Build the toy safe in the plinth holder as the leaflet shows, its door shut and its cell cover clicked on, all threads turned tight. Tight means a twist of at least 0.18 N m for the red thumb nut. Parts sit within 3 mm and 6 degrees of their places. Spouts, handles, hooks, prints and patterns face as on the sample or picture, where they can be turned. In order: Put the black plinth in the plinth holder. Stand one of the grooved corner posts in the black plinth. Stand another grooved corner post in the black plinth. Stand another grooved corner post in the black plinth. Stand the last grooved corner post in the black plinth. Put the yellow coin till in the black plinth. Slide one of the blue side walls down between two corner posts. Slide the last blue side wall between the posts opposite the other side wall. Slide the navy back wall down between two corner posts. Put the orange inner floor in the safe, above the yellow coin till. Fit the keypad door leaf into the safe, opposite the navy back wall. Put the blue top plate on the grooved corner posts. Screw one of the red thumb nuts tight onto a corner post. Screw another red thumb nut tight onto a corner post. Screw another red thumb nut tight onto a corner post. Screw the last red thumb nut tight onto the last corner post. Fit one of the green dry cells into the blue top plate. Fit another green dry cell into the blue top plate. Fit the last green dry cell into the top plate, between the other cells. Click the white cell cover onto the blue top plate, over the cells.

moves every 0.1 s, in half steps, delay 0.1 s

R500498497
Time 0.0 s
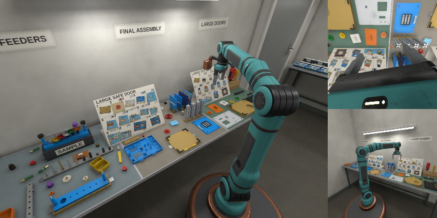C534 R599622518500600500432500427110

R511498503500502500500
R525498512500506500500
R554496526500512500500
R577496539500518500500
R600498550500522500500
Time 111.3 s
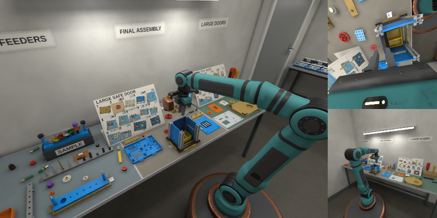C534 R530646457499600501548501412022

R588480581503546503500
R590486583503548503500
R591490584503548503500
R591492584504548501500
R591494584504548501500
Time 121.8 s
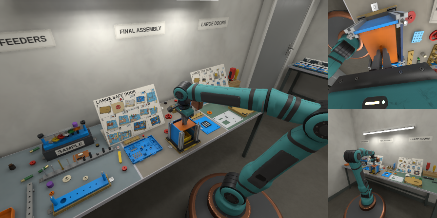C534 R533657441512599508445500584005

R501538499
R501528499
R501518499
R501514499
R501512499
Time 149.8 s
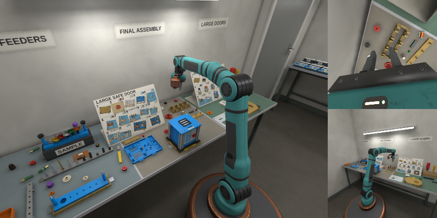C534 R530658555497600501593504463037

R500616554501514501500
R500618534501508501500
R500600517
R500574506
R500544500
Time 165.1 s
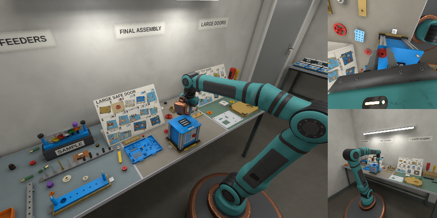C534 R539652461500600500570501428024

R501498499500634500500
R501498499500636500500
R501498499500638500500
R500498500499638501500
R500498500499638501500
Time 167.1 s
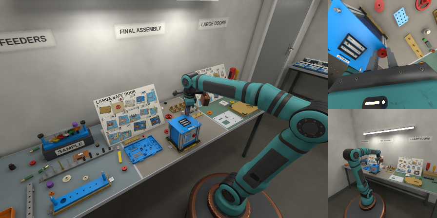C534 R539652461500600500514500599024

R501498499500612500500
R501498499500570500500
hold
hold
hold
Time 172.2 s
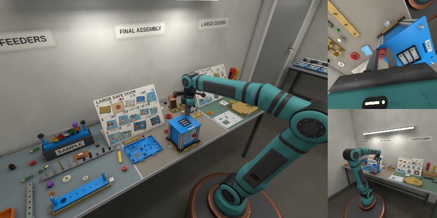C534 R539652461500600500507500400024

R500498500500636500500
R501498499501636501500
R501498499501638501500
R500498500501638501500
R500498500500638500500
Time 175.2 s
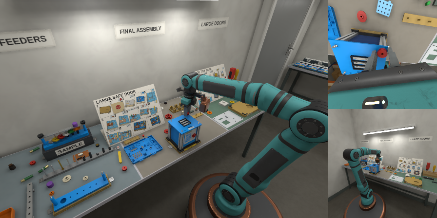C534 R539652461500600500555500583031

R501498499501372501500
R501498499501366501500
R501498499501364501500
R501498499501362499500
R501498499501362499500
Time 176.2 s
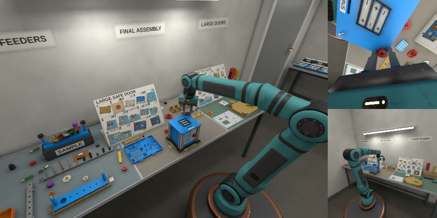C534 R539652461500600500400500509031

R501498499501362501500
R501498499500362500500
R501498499500362500500
R501498499500364500500
R501498499500364500500
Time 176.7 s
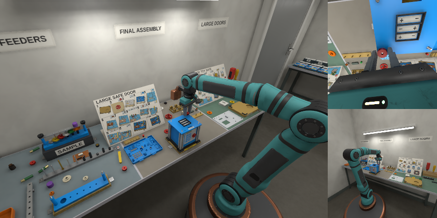C534 R539652461500600500432500426031

R501498499500364500500
R501498499500362500500
R501498499500362500500
R501498499500362500500
R501498499499362499500
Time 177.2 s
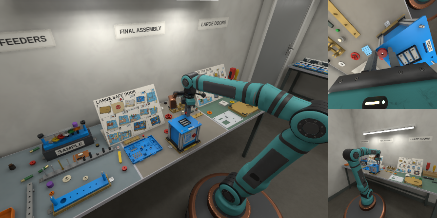C534 R539652461500600501537501407031

R501498499499364499500
R500498500500388500500
R500498500500430500500
R501498499
hold
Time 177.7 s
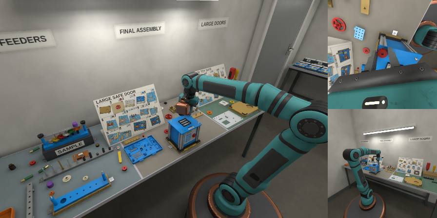C534 R539652461500600500588500453031

R501498499500500500469
hold
hold
hold
R501498499500524500500
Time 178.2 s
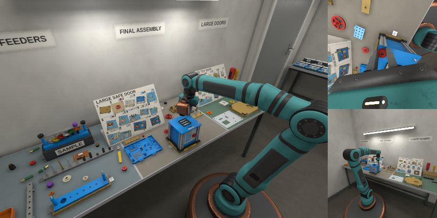C534 R539652461500600500589500454023

R501498499500568500500
R501498499500606500500
R501498499500628500500
R501498499500634500500
R501498499500636500500
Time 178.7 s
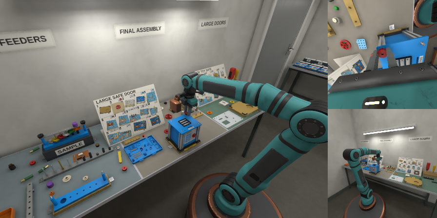C534 R539652461500600500546500411023

R501498499500638500500
R500498500500638500500
R500498500501638501500
R500498500501636501500
R500498500501636501500
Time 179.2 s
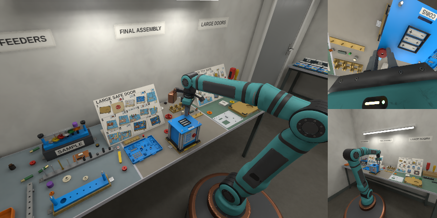C534 R539652461500600500449500414023

R500498500501636501500
R500498500501638501500
R500498500501638501500
R500498500501638501500
R500498500501638501500
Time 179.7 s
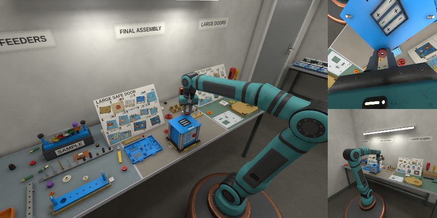C534 R539652461500600500400500498023

R500498500501636501500
R501498499501636501500
R501498499501636501500
R501498499500638500500
R501498499500638500500
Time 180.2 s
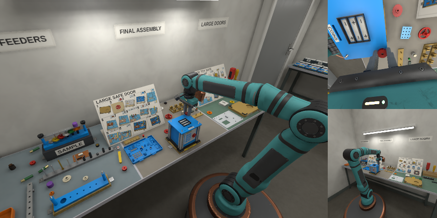C534 R539652461500600500446500584023

R501498499500638500500
R501498499500638500500
R501498499500638500500
R501498499500612500500
R501498499500570500500
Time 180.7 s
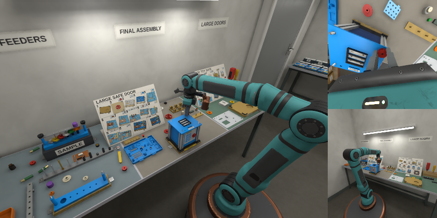C534 R539652461500600500543500590023

hold
hold
hold
hold
R501498499500500500510
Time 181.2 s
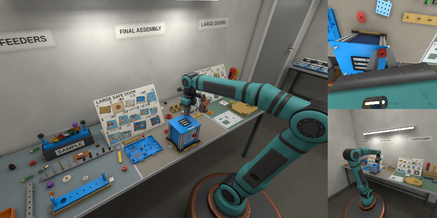C534 R539652461500600500561500579023

R501498499500500500508
R501498499500492500500
R501498499500454500500
R501498499500412500500
R501498499500380500500
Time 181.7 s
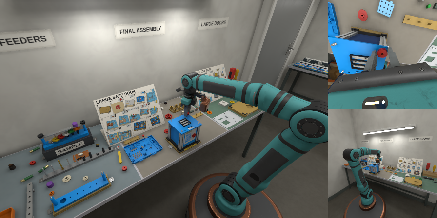C534 R539652461500600500549500587031

R501498499500368500500
R501498499500364500500
R501498499503364500500
R501498499501364501500
R501498499501364501500
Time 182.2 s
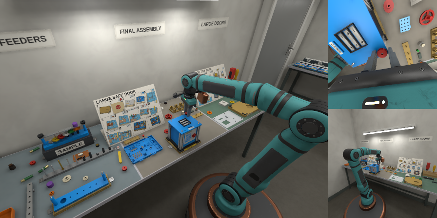C534 R539652461500600500456500590031

R501498499500364500500
R501498499501364499500
R501498499500364500500
R501498499501364501500
R501498499501364501500
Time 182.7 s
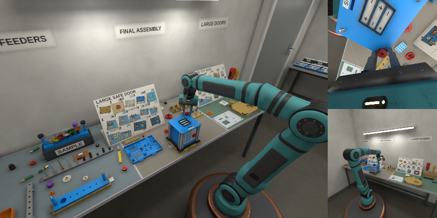C534 R539652461500600500400500500031

R501498499501364501500
R501498499500364500500
R501498499500364500500
R501498499500364500500
R501498499500364500500
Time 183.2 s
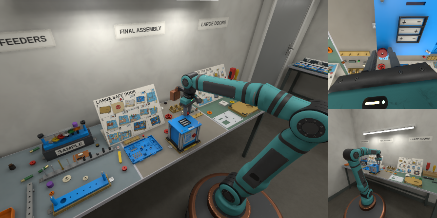C534 R539652461500600500438500421031

R501498499500364500500
R501498499500364500500
R501498499500364500500
R501498499500364500500
R501498499500364500500
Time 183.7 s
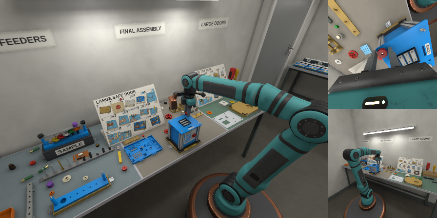C534 R539652461500600500543500410031

R501498499500364500500
R501498499500364500500
R500498500500372500500
R500498500500410500500
R501498499499452499500
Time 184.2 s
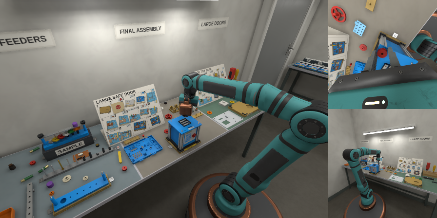C534 R539652461499600500597501476031

R501498499
R501498499501496499469
hold
hold
hold
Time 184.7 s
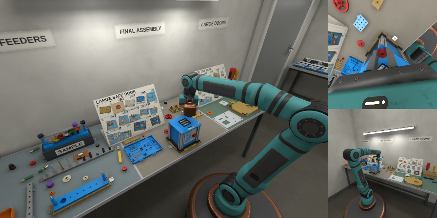C534 R539652461500600500599500489023

R501498499500508500500
R501498499500544500500
R501498499500586500500
R501498499500616500500
R501498499500626500500
R500498497500630500500
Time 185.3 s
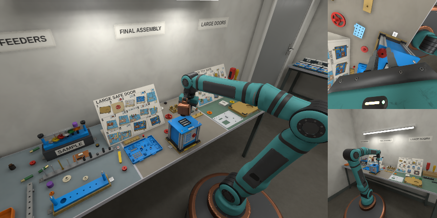C534 R539652461500600500587500451023

R500498497500630500500
R500498497500632500500
R501498499499632501500
R500498500499632501500
R500498500501632501500
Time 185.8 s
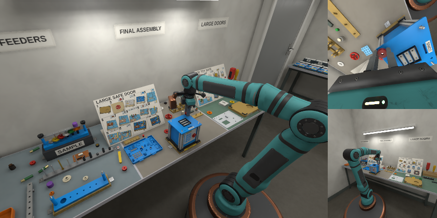C534 R539652461500600500509500400023

R500498500501632501500
R500498500501632501500
R500498500501632501500
R500498500501632501500
R500498500501632501500
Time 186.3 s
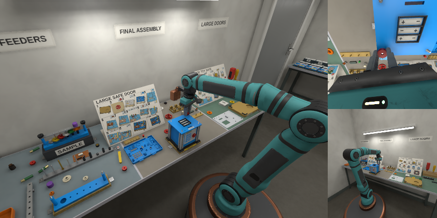C534 R539652461500600500422500437023

R500498500501630501500
R500498500501630501500
R500498500501632501500
R501498501501632501500
R501498501500632500500
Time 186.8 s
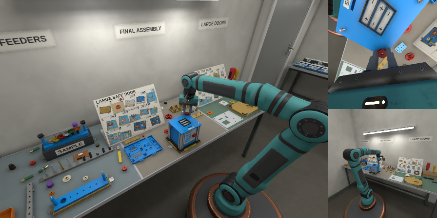C534 R539652461500600500407500538023

R501498501500632500500
R503498500500632500500
R503498500500632500500
R503498500500632500500
R503498500500632500500
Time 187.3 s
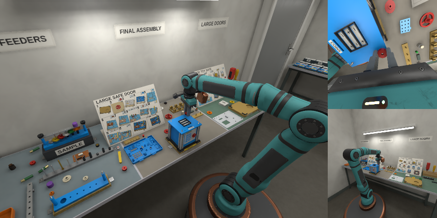C534 R539653461500600500480500598023

R501498499500624500500
R501498499500588500500
R501498499500548500500
hold
hold
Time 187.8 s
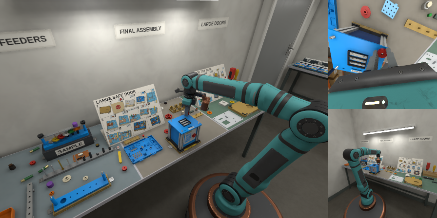C534 R539653461500600500544500590023

hold
hold
R501498499500502500510
R501498499500502500508
hold
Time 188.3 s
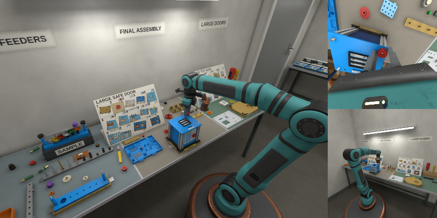C534 R539653461500600500546500589033

hold
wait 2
R501484499
R501470501
R501454513501498501500
R498450530501494504500
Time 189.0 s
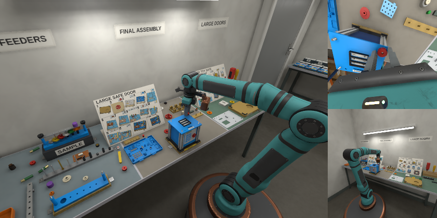C534 R539650461500600500546500589031

R495460561501490510500
R494472585500488514500
R493486599501486516500
R493492596501486516500
R495496581501488513500
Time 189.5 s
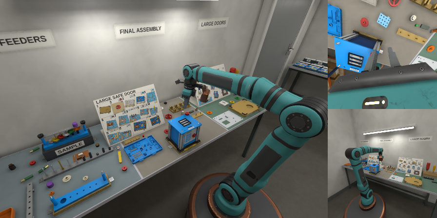C534 R537643476492600499539504592031

R497498559501492510500
R500496534
hold
R501496501
hold
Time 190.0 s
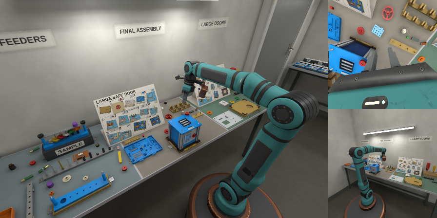C534 R537643486486599499534506594031

hold
B500499500
B499494500
B498488500
R503498500 B496481500
B495475500
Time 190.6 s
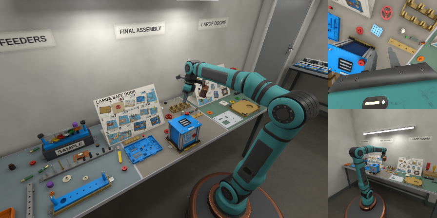C534 R539643488486599500534505594031

B494469500
B493464499
B491458499
B490453500
B490448500
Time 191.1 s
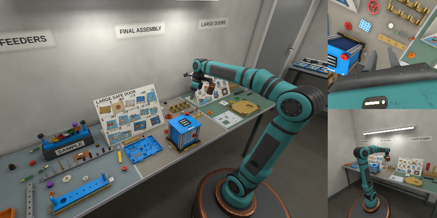C534 R555643500486599500534505594031

B489444499
B488440499
B488437499
B487434499
B487432499
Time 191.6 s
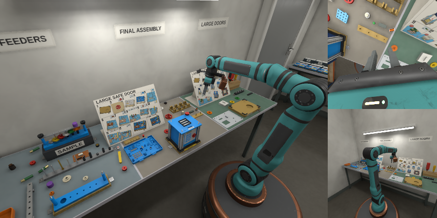C534 R579643517486599500535505594031

B486430500
B486429500
B486428499
B486428499
B486429499
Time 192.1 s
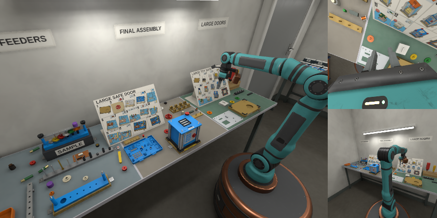C534 R615643542486599500535505594031

B486430499
B486432499
B487434500
B488437500
B488441499
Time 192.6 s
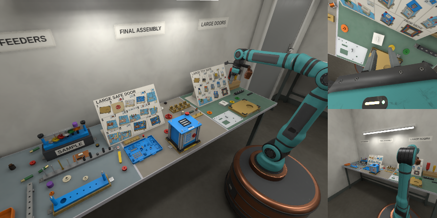C534 R646643564486599499535505594031

B489444499
B490448499
B491453500
B492459500
B493464500
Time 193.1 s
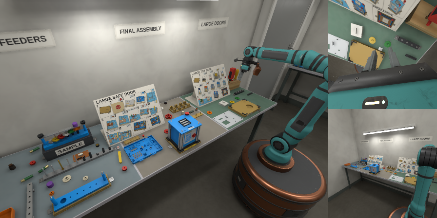C534 R668643580486599499535505593031

B494469499
B495475499
B496481500
B497488500
B499494500
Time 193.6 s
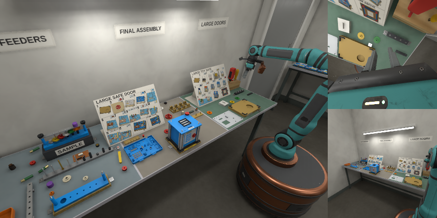C534 R682643590486599499535505593031

hold
hold
hold
hold
R501480504
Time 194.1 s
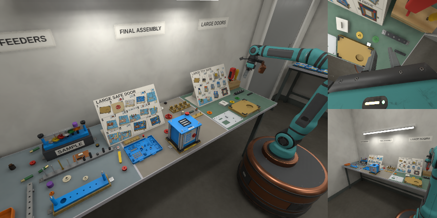C534 R682643590486599500535505593031

R498462516500498503500
R493444547501492507500
R487442578503488514500
R482450607503484517500
R481462623504482521500
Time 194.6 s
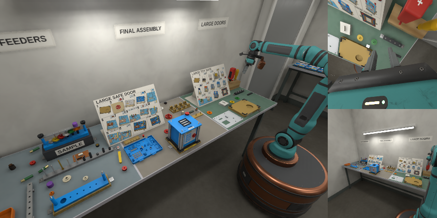C534 R681634599481598499531506595031

R479476633505480523500
R479486636505480523500
R479494636508480523500
R479504636508480523500
R480520631510482521500
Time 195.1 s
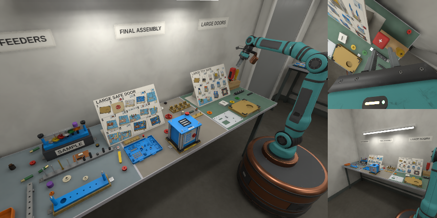C534 R676631628466594498515507599031

R479540624510482521500
R479564613508484520500
R482582599508486517500
R487602580506490514500
R490614564506492511500
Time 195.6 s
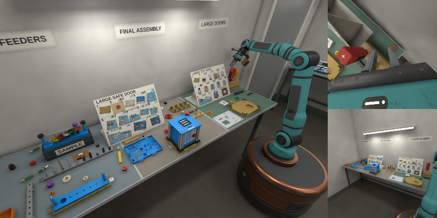C534 R671645655452588498501503600031

R493624547506494509500
R494628534
R496628521503498503500
R497622511
R499602504501500501500
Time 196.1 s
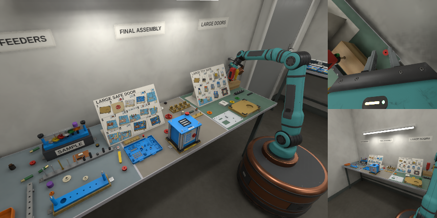C534 R669670662449586498498501600031

R500576500
R500544497
hold
R500504497
hold
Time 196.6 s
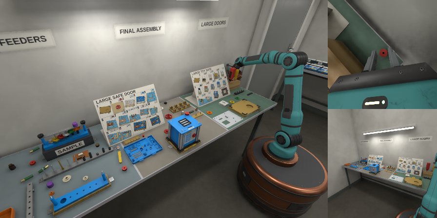C534 R669683663448586499498500600031

hold
R500512497
R500526497
R499536499
R499530499
R500518497
